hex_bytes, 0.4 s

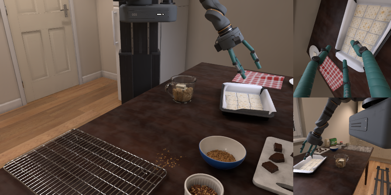R 455 329 1038, 53 82 -20, -66 26 -70, 78. Base. Camera 1216, 0 40 92, 100 0 0

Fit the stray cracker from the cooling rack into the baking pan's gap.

82982F68681A7CD831000800800800
